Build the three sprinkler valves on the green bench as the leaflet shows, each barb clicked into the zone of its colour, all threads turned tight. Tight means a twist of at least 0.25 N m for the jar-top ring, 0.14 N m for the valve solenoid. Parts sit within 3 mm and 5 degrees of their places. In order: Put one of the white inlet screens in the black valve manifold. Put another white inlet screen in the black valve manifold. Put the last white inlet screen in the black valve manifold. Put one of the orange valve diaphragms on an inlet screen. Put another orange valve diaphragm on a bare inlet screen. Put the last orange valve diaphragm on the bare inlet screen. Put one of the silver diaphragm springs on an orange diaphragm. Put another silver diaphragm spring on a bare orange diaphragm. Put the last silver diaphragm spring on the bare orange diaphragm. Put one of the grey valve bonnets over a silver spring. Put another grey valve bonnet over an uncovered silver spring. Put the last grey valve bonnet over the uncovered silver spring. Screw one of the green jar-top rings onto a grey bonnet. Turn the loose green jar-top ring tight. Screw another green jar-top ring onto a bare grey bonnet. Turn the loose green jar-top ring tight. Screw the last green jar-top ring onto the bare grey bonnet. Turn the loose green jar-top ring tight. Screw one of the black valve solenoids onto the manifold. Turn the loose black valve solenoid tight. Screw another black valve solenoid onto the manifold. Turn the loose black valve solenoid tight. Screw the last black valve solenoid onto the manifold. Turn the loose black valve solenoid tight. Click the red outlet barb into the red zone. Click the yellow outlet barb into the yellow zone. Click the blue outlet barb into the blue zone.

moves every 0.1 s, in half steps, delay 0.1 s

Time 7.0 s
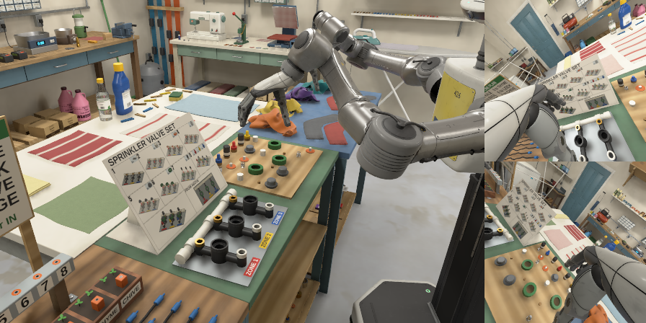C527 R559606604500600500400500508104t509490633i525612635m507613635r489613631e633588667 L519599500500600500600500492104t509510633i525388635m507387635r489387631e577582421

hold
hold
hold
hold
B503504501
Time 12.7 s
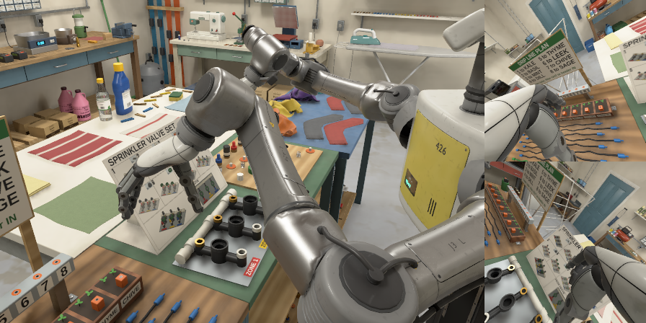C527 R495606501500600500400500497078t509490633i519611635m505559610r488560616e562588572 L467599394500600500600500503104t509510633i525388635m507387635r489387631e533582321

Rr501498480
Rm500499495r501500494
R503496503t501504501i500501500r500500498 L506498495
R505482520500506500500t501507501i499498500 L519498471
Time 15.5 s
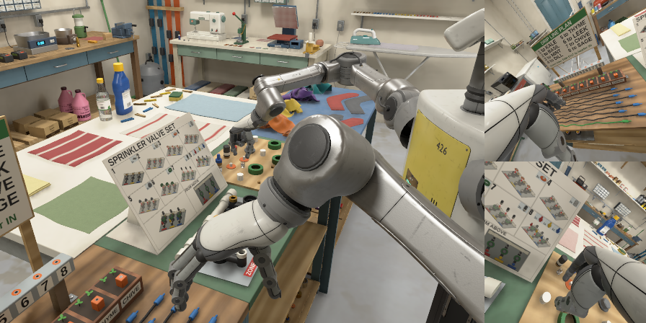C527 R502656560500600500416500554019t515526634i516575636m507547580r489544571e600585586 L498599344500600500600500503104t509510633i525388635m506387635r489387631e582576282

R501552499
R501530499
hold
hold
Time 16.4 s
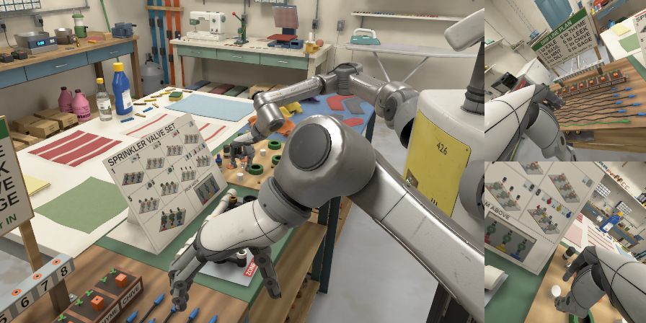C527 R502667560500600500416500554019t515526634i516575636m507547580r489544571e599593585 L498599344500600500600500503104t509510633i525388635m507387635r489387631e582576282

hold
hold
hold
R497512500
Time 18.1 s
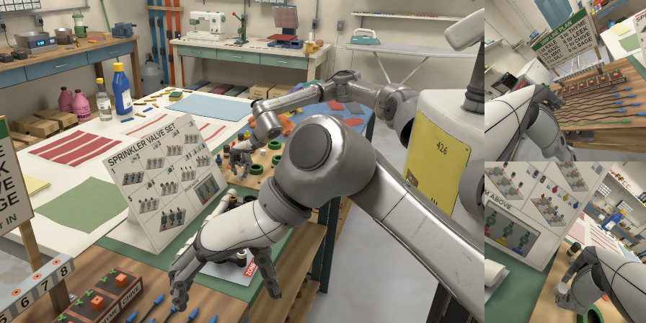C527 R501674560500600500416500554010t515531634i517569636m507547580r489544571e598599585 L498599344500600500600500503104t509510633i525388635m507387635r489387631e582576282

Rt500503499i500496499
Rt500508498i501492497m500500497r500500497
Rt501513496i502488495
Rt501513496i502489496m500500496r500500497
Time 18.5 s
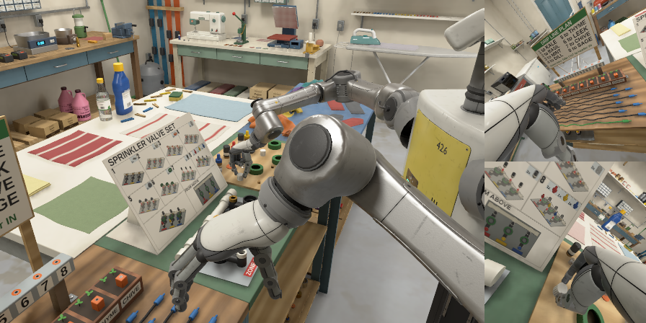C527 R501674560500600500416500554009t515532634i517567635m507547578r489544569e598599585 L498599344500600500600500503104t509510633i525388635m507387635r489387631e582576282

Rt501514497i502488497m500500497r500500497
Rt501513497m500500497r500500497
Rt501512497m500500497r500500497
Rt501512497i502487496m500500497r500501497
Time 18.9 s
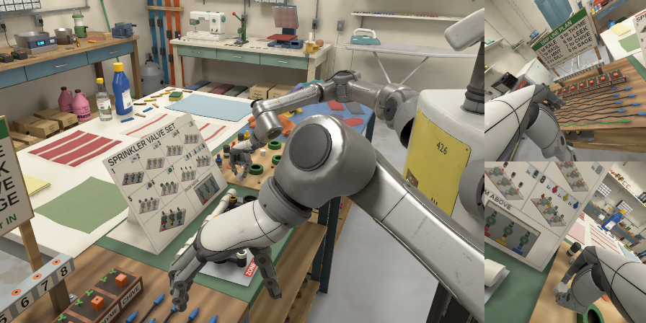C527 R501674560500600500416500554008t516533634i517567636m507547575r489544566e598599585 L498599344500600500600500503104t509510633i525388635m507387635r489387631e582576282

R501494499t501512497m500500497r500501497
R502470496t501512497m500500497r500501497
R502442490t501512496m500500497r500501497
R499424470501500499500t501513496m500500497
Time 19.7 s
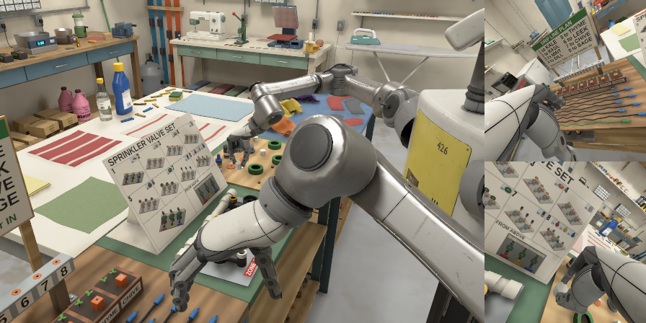C527 R500656546500600500416500554009t516533634i517567636m507548568r489546560e593593584 L498599344500600500600500503104t509510633i525388635m506387635r489387631e582576282

R487490396500498500500t501513497e423566468
R489496395t501513497 L504498499
R489498395t501513496
R487496394t501513496
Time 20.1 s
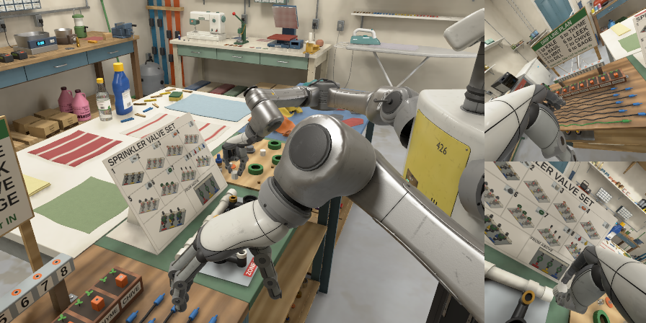C527 R497654524500600500416500554009t516533634i517567636m507548568r489546560e577606578 L498599344500600500600500503104t509510633i525388635m507387635r489387631e583576282

R487498394t501513496e408534441
R489498395t501512497e407504439 Le499496501
R487498396t501512497e406478438
R487498396t501512497e406466432
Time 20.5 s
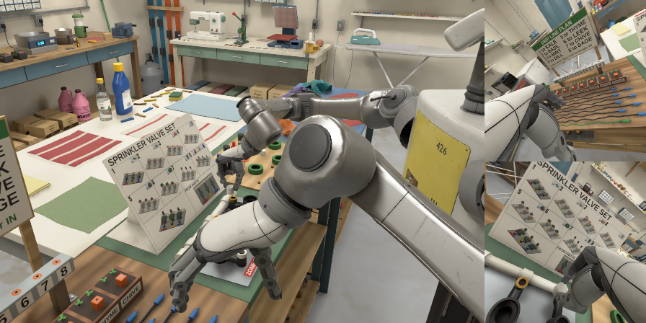C527 R493654500500600501416500554009t516533634i517567636m507548568r489546560e557612566 L498599344500600500600500503104t509510633i525388635m506387635r489387631e583575282

R489498398t501513496e411462430
R489496398499498499500t501513496e416458420
R489498398t501513496e422456414
R489502398t501512497e428454409
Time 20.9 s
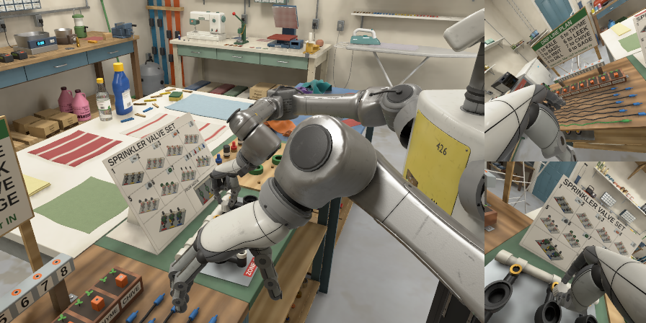C527 R490654477500600501415500553009t516533634i517567636m507548568r489546560e538603549 L498599344500600500600500503104t509510633i525388635m507387635r489387631e583575282

R489504401t501512497e436454406
R491510415t501512497e450458415
R493520435t501513497e465472431
R495530463t501513497e481494460
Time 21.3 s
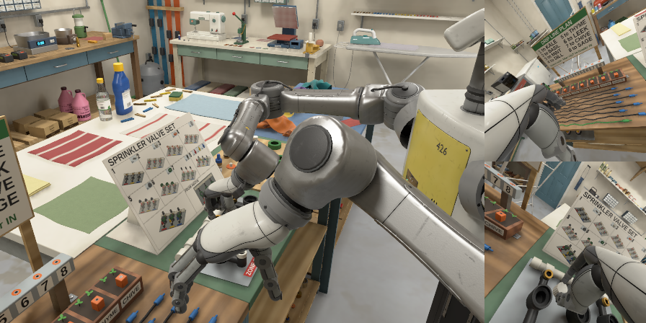C527 R488656457500600501415500553009t516532634i517567636m507548568r489546560e524593529 L498599343500600500600500503104t509510633i525388635m507387635r489387631e583575282

R499534487t501513496
R503520500t501513496
Rt501513496
Rt501512497
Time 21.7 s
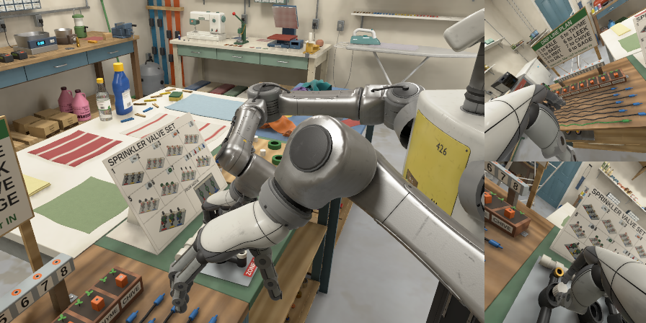C527 R487662453501600500415500553009t516533634i517567636m507548568r489546560e521594524 L498599344500600500600500503104t509510633i525388635m507387635r489387631e583575282

Rt501512497
R501500501t501512497
R503502503t501513496
R503506503t501513496
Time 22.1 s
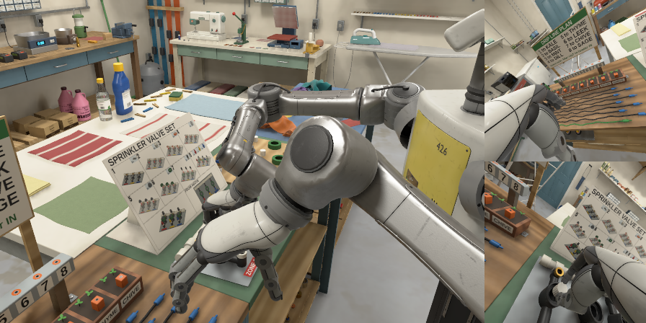C527 R487662453501600500415500553009t516532634i517567636m507548568r489546560e521594524 L498599343500600500600500503104t509510633i525388635m507387635r489387631e583575282

R503510503t501513496
R503512503t501512497
R504514502
R503514500
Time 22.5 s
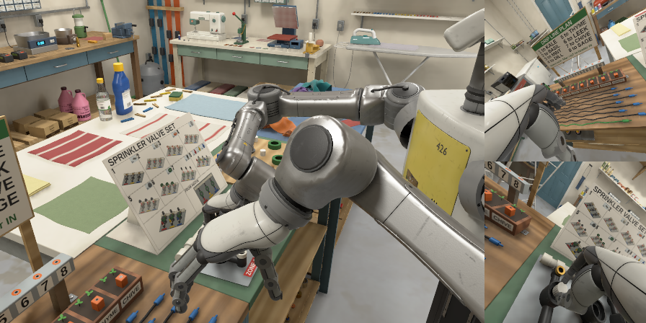C527 R487664453501600500415500553009t516533634i517567636m507548568r489546560e521595524 L498599343500600500600500503104t509510633i525388635m506387635r489387631e583575282

R501508501t501513497
hold
R503500503
hold
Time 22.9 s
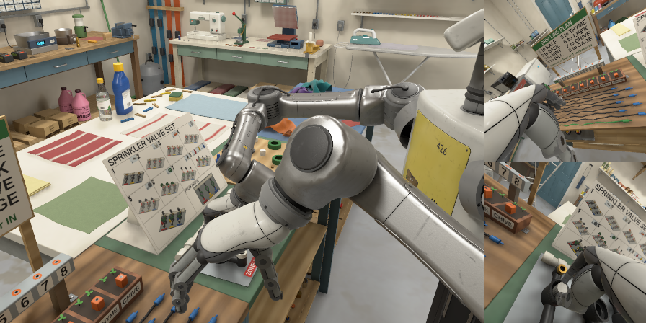C527 R487666453501600500415500553009t516533634i517567636m507548568r489546560e521596523 L498599343500600500600500503104t509510633i525388635m507387635r489387631e583575282

hold
hold
hold
R501500504
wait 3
Rt501506498i501494498
Rt500501500i500499500
Rt500499500i500501500
Rt500499500
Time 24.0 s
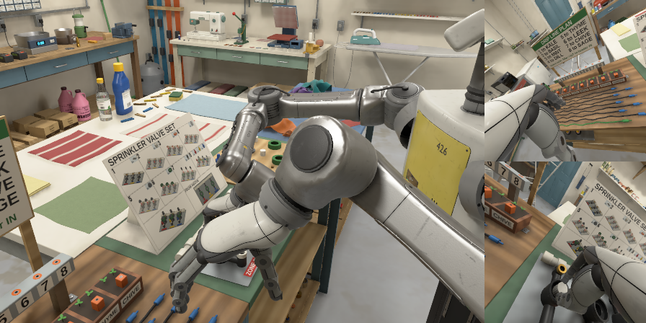C527 R487666453501600500415500553009t516532634i517567636m507548568r489546560e521596524 L498599343500600500600500503104t509510633i525388635m506387635r489387631e583575282

Rt500499500i500501500
Rt500499500i500502500
Rt499495500i499507500m500500501r500500501
Rt499494500i499509500m500500502r500498505
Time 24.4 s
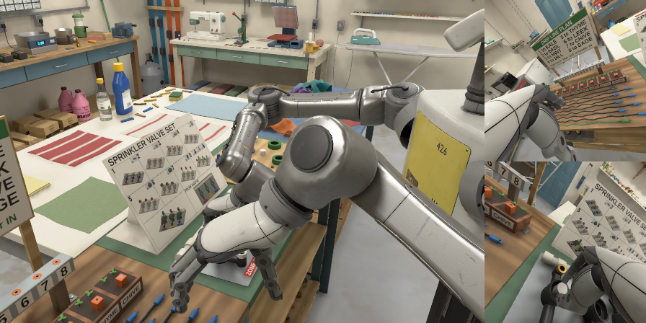C527 R487666453501600500415500553011t515530634i517568635m507548568r489546560e521596524 L498599343500600500600500503104t509510633i525388635m507387635r489387631e583575282

Rt499494500i499510500m500499508r500497507
Rt500499500i499510501m500499505r500497507
R503488506t500501500i499503500m500500507r500499506
R505464509t500502500i500498500m500500506r500500504
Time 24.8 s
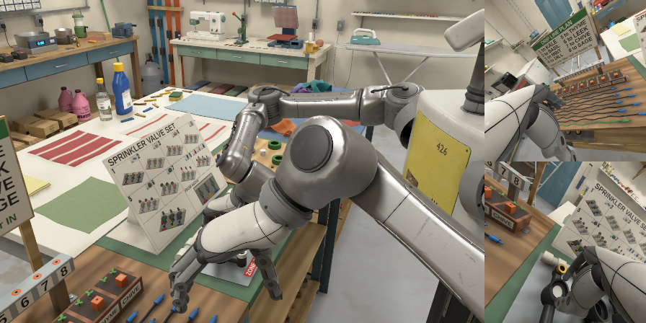C527 R487667453501600500415500553021t514525634i516577635m507547574r489543567e521596524 L498599343500600500600500503104t509510633i525388635m506387635r489387631e583575282

R510454531501502501500
R518462568500504500500i500497500r500500502
R523476594500506500500t500499500i500499500
R527488604500508500500
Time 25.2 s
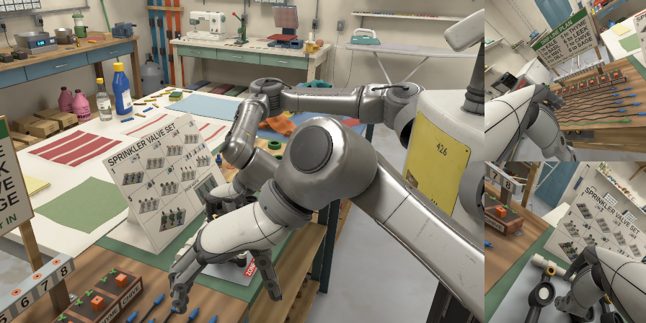C527 R490658464500600500416500555019t515526634i516576635m507547579r489543571e527589536 L498599343500600500600500503104t509510633i525388635m506387635r489387631e583575282

R528496605500508500500
R527498604500508500500
R525498603501508499500
R527500604501508499500
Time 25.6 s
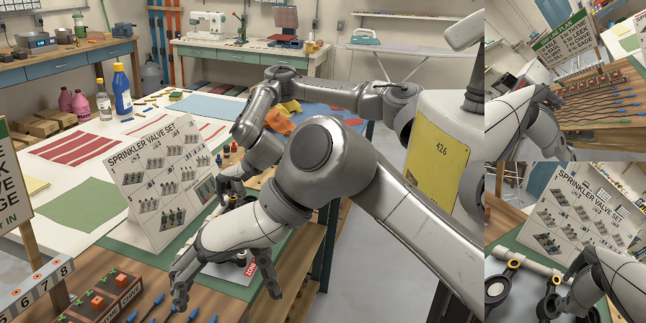C527 R495657484499600500419499559020t514525634i516576635m507547580r489543572e536586550 L498599344500600500600500503104t509510633i525388635m507387635r489387631e583575282

R527500604500508500500
R527498604500508500500
R527498604500508500500
R527498604500508500500
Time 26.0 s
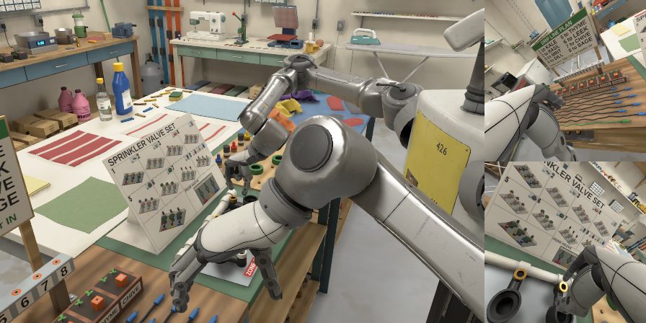C527 R500657507499600500423499564020t514525634i516576635m507547580r489543572e553581567 L498599344500600500600500503104t509510633i525388635m506387635r489387631e583575282

R527498604500508500500
R527498601500508500500
R527498601501508499500
R527498604500508500500
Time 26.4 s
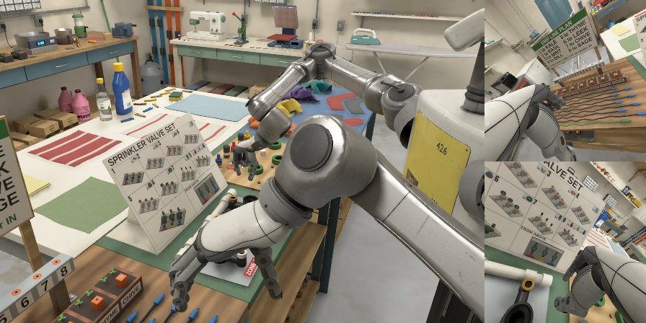C527 R506657530500600500427500568020t514525634i516576635m507547580r489543572e573574577 L498599344500600500600500503104t509510633i525388635m507387635r489387631e583575282

R527498604500508500500
R528498603500508500500
R527498601501508501500
R527498601501506501500
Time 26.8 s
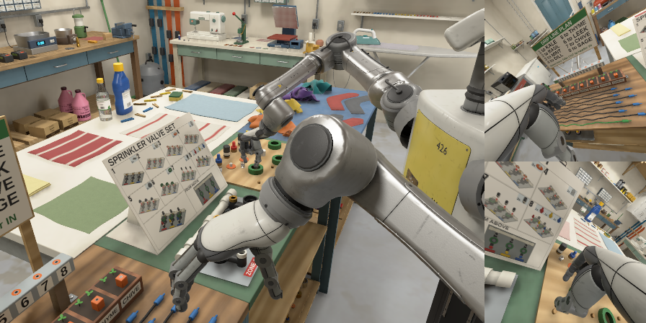C527 R511658553500600500431500572020t514525634i516576635m507547580r489543572e591566582 L498599344500600500600500503104t509510633i525388635m507387635r489387631e583575282

R527498601500506500500
R527498604500508500500
R527498604501508501500
R527498601501508501500
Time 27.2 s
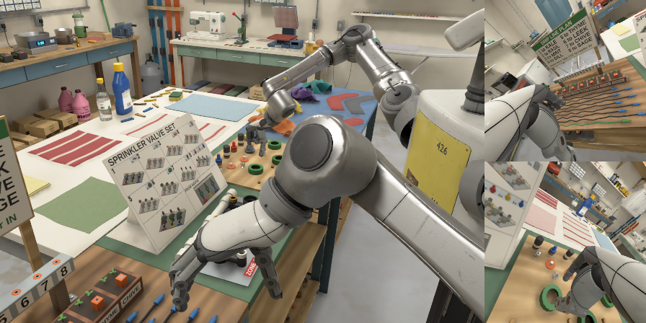C527 R517658576500600500435500576020t514525634i516576635m507547580r489543572e603560582 L498599344500600500600500503104t509510633i525388635m507387635r489387631e583575282

R528500600499508501500
R527504601499508501500
R524512593501508501500
R522520578503506500500
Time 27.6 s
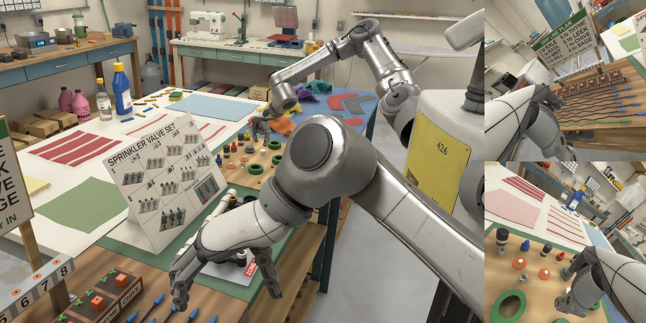C527 R522658598500600499439500579020t514525634i516576635m507547580r489543572e609557581 L498599344500600500600500503104t509510633i525388635m506387635r489387631e583575282

R515530554501504501500
R509540530
R505534511
hold
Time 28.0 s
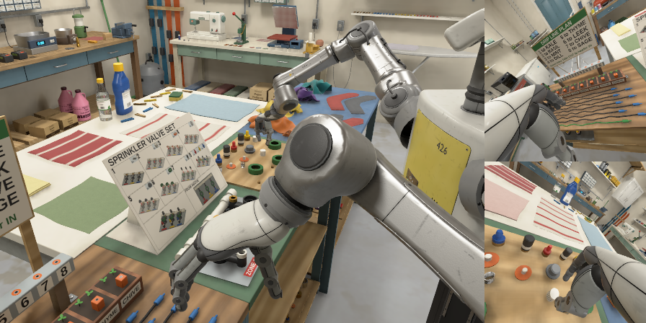C527 R525665611499600500442500581020t514525634i516576635m507547580r489543572e607559582 L498599344500600500600500503104t509510633i525388635m507387635r489387631e583575282

R504500499
hold
hold
hold
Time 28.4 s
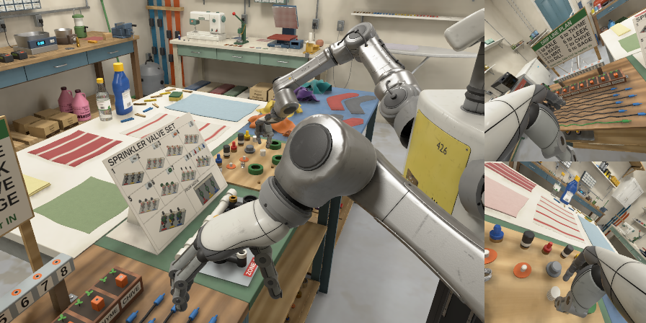C527 R526668612499600500442500581020t514525634i516576635m507547580r489543572e606560582 L498599344500600500600500503104t509510633i525388635m507387635r489387631e583575282

R500498497
R499496496
hold
hold
R503498497
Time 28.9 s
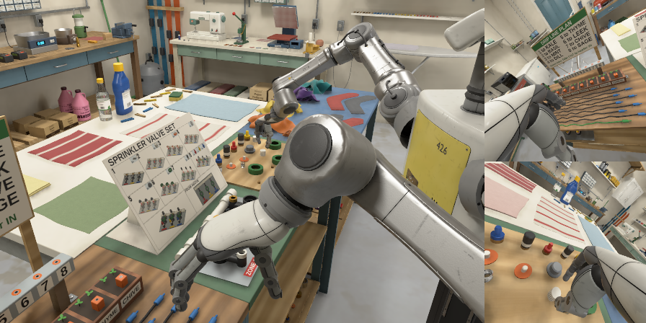C527 R525667612499600500442499581020t514525634i516576635m507547580r489543572e606560582 L498599344500600500600500503104t509510633i525388635m507387635r489387631e583575282

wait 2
R501510499
R503524497500502497500
R502530496
R501526499
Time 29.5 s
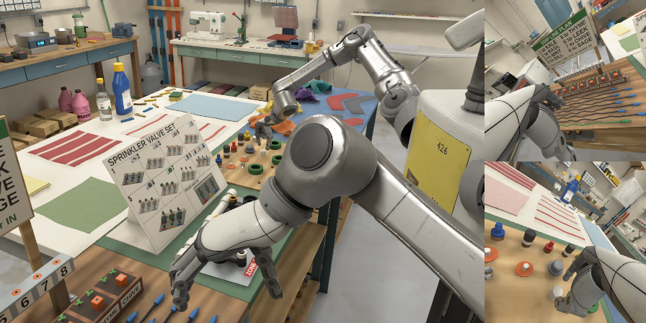C527 R525670611500600500442500582020t514525634i516576635m507547580r489543572e605562583 L498599344500600500600500503104t509510633i525388635m507387635r489387631e583575282

R501516499
hold
hold
Rt500502500i500499500
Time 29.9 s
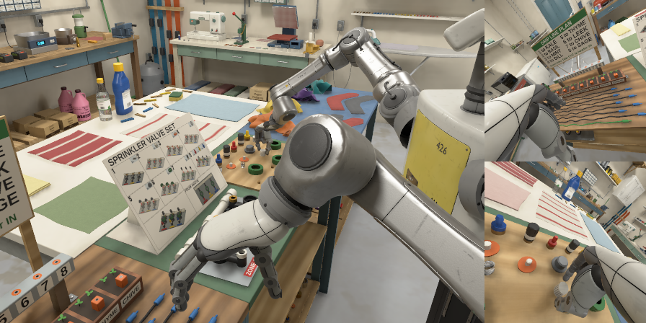C527 R525675611501600500443500582020t514525634i516576635m507547580r489543572e603564583 L498599344500600500600500503104t509510633i525388635m507387635r489387631e583575282

Rt501505500i500495500
Rt501505500
Rt501505500i500495500
Rt501504500i500495500
Rt500504500i500495500
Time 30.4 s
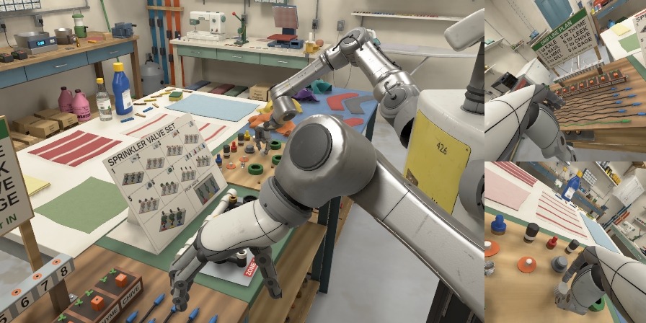C527 R525675611501600500443500582012t515530634i516571635m507547580r489543572e603564583 L498599344500600500600500503104t509510633i525388635m507387635r489387631e583575282

Rt501504500i501495500
Rt500503499i500496499r500500499
Rt500508497i501492497m500500498r500501497
Rt501513496i502487496m500500496r500500497
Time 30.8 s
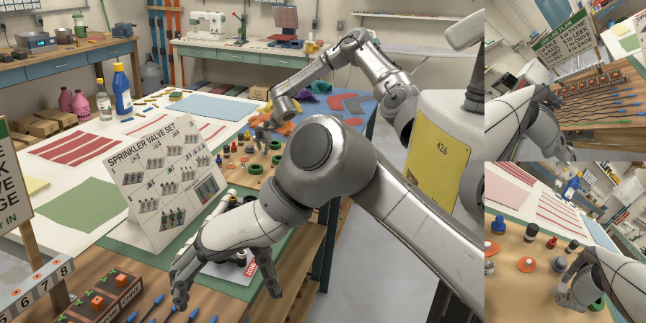C527 R525674611501600500443500582009t515532635i517569636m507547580r489543572e603564583 L498599344500600500600500503104t509510633i525388635m507387635r489387631e583575282

Rt501513496i502488496r500500497
Rt501513497m500500497r500500497
Rt501513497m500500497r500500497
Rt501513497m500500497r500500497
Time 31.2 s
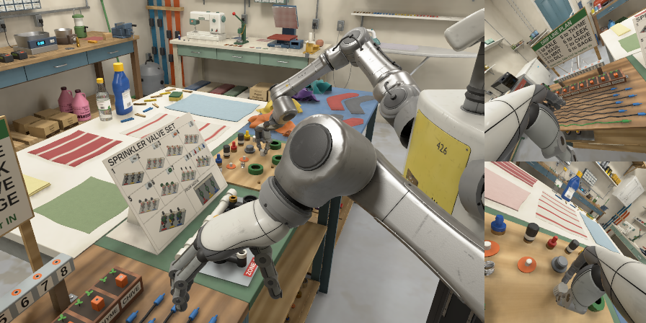C527 R525675611501600500443500582008t516533634i517567635m507548576r489543568e603564583 L498599344500600500600500503104t509510633i525388635m507387635r489387631e583575282

Rt501513497m500500497r500501497
R501494499t501512496m500500497r500501497
R502472496t501512496m500500497r500501497
R502444490501498501500t501512496m500500497r500501497
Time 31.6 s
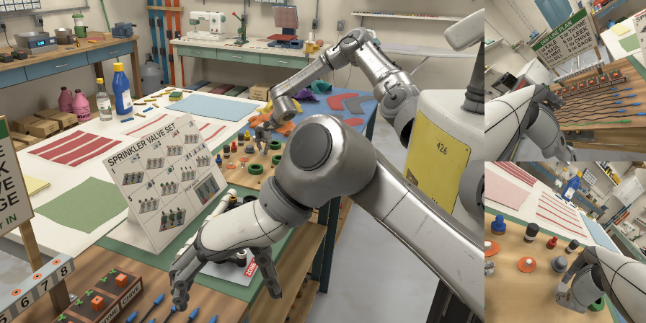C527 R525674611501600500443500582008t516533634i517567635m507548572r489544564e603564583 L498599344500600500600500503104t509510633i525388635m507387635r489387631e583575282

R497424470500496500500t501512497m500500497
R490418446500496500500t501512497m500501498r500501499
R485434423500494500500t501512497r500501499
R481456408500492500500t501513497
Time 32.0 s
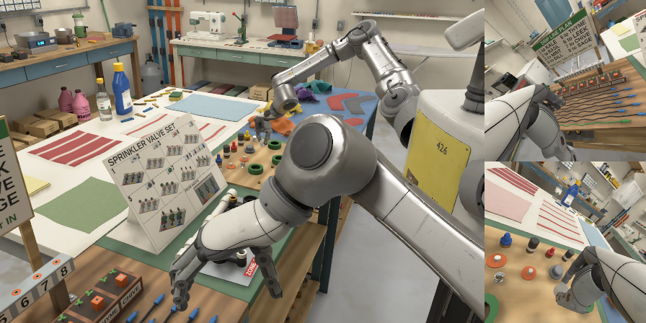C527 R524660605500600501441499581008t516533634i517567635m507548568r489545561e609557581 L498599344500600500600500503104t509510633i525388635m507387635r489387631e583575282

R480476398499490499500t501512497
R480490395499490499500t501512497
R479496393497490500500t501512496
R479498393497490500500t501512496
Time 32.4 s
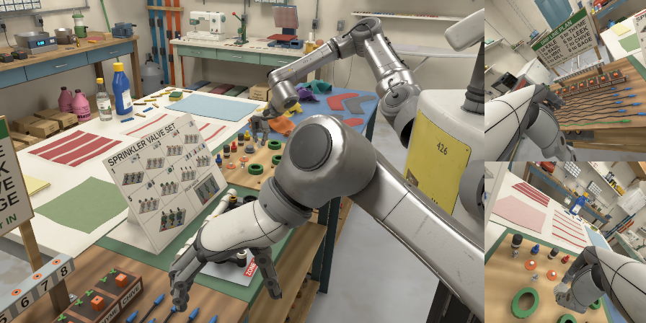C527 R520654584500600501436499577009t516533634i517567635m507549568r489546560e608556581 L498599344500600500600500503104t509510633i525388635m507387635r489387631e583575282

R480500392500490500500t501512497
R480498395500492500500t501512497e443528501
R480498395500492500500t501512497
R480498395500490500500t501513497
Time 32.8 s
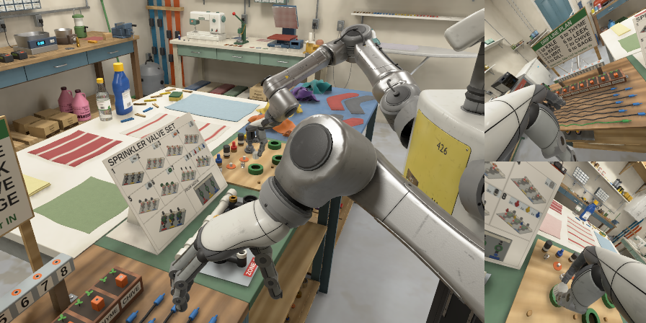C527 R515654561500600501431499572009t516533634i517567635m507549568r489546560e599562582 L498599344500600500600500503104t509510633i525388635m507387635r489387631e583575282

R482500396499490499500t501513497
R480498395499490499500t501513497
R480500395500490500500t501512496
R480500395500490500500t501512496e406534470
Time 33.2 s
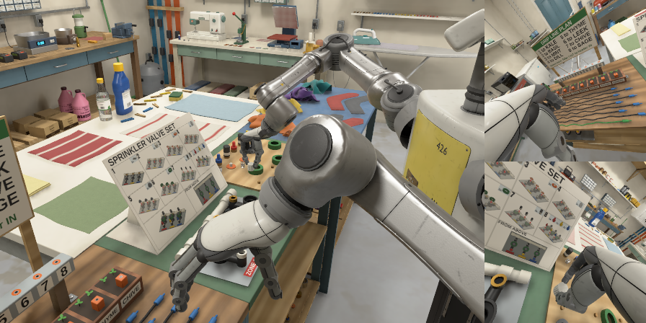C527 R510654537500600500425500567008t516533634i517568635m507549568r489546560e583569580 L498599344500600500600500503104t509510633i525388635m507387635r489387631e583575282

R480498395500490500500t501512496
R480498395500492500500t501512497
R480500395499492499500t501512497
R480500398499490499500t501512497
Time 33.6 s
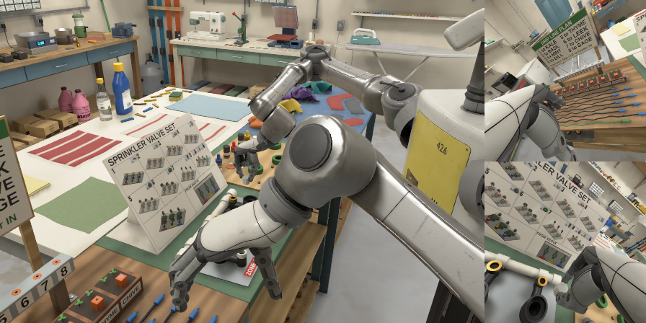C527 R506654514500600501421499561008t516533634i517567635m507549568r489546560e563577573 L498599344500600500600500503104t509510633i525388635m507387635r489387631e583575282

R480502398500490500500t501512497
R482506399500490500500t501512497
R484512410499492501500t501513497
R488518429499494501500t501513497
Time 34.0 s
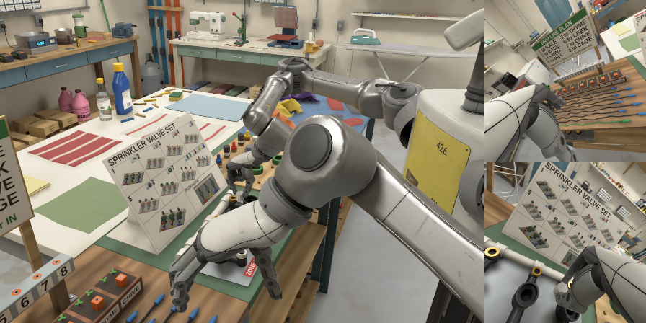C527 R501655491501600501417500555009t516533634i517567635m507549568r489546560e544584559 L498599344500600500600500503104t509510633i525388635m507387635r489387631e583575282

R493528457t501513497
R500536483t501512496
R503526497t501512496
Rt501512496
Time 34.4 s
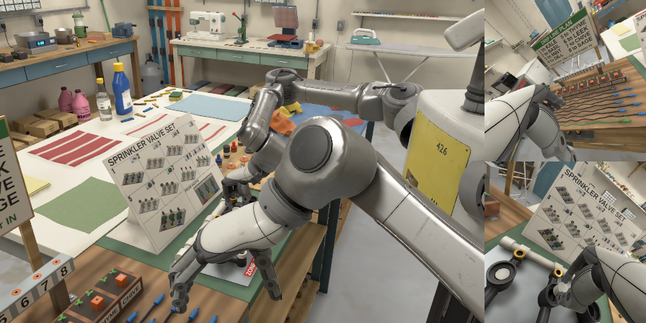C527 R499661480500600500415500553008t516533634i517568635m507549568r489546560e536590550 L498599343500600500600500503104t509510633i525388635m507387635r489387631e583575282

Rt501512497
Rt501512497
Rt501512497
Rt501513497
R503498503t501513497
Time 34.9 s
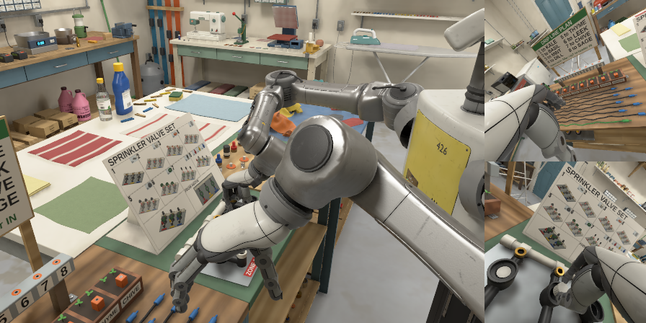C527 R499662480500600500415500553009t516533634i517567635m507549568r489546560e536591550 L498599343500600500600500503104t509510633i525388635m506387635r489387631e583575282

R504500504t501513497
Rt501512496
Rt501512496
R501498501t501512496
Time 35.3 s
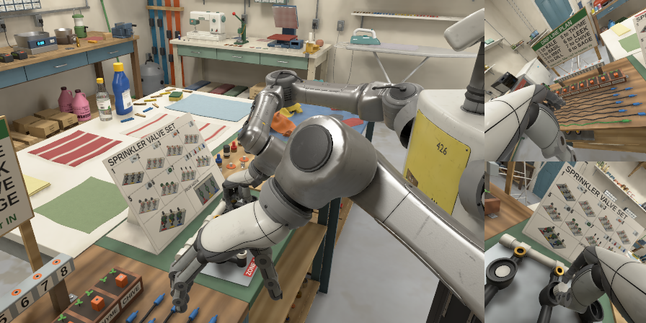C527 R499662481500600500415500553008t516533634i517568635m507549568r489546560e536591550 L498599344500600500600500503104t509510633i525388635m507387635r489387631e583575282

Rt501512497
Rt501512497
R501502501t501512497
R500506503t501513497
R501510501t501513497
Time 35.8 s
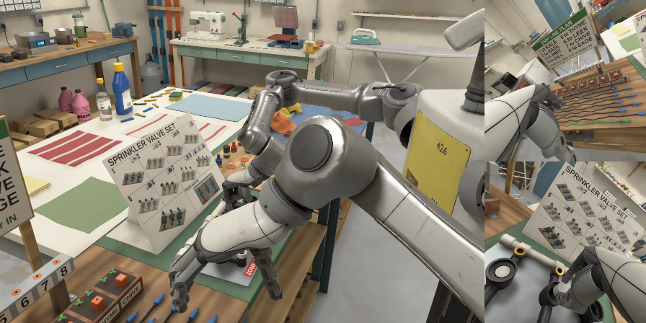C527 R499662481500600500415500553009t516533634i517567635m507549568r489546560e536591550 L498599343500600500600500503104t509510633i525388635m507387635r489387631e583575282

R501512501t501513497
R501514501t501513496
R501512501t501513496
Rt501512496
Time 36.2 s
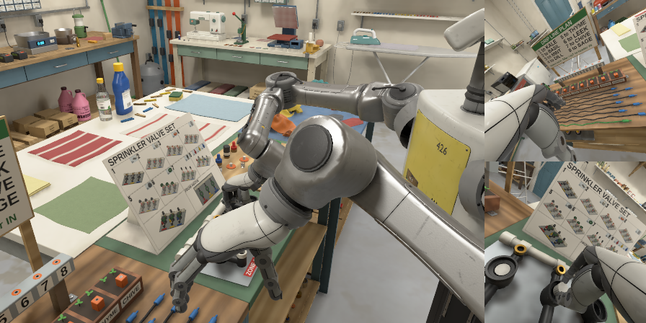C527 R499665481500600500415500553008t516533634i517568635m507549568r489546560e536593550 L498599344500600500600500503104t509510633i525388635m506387635r489387631e583575282

Rt501512496
Rt501512497
R503498500t501512497
Rt501507498i501493498
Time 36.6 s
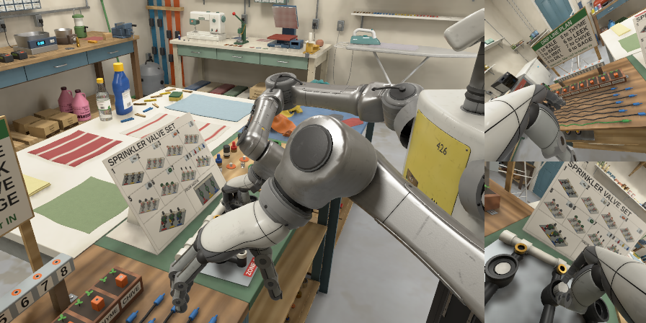C527 R499666481500600500415500553008t516533634i517568635m507549568r489546560e536593550 L498599344500600500600500503104t509510633i525388635m506387635r489387631e583575282

Rt500501500i500499500
Rt500499500i500501500
hold
Rt500499500i500501500
Ri500501500
